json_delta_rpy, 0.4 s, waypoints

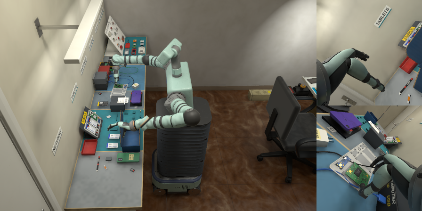R 523 -421 42, -1 5 -100, 11 99 5, 38, tips 12 4 95, 13 74 96, 6 36 62. L 424 395 275, 56 5 -83, -82 17 -55, 81, tips 13 10 103, 18 -89 104, 3 -89 105. Base. Camera 186 1482 1450, -1 -75 -66, -100 1 0

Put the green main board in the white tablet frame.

{"right": {"position": {"x": -4.0, "y": 5.4, "z": -39.0}, "rotation": {"roll": -3.1, "pitch": -0.9, "yaw": 0.0}, "thumb": {"thumb_x": 0.6, "thumb_y": -0.5, "thumb_z": 0.3}, "index": {"index_x": 0.0, "index_y": 0.3, "index_z": 0.5}, "middle": {"middle_x": 0.0, "middle_y": 0.3, "middle_z": -0.4}}, "left": {"position": {"x": -0.4, "y": 0.5, "z": 0.0}}, "base": {"forward": 0.0, "left": -0.1, "turn_left": 0.0}}
